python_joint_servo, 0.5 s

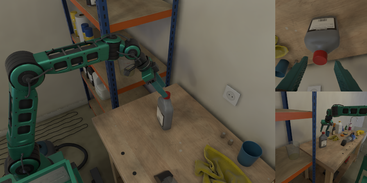R joints 95 16 8 85 26 48 7, 167 -746 249, -26 -47 -85, 88 -48 0, 64. Camera -424 -280 924, 65 -35 -68, -50 -87 -2
arm.servo_j([1.661, 0.271, 0.144, 1.491, 0.460, 0.831, 0.118])
arm.gripper.move(0.064)

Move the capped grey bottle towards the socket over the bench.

arm.servo_j([1.663, 0.282, 0.140, 1.493, 0.459, 0.819, 0.122])
arm.gripper.move(0.059)
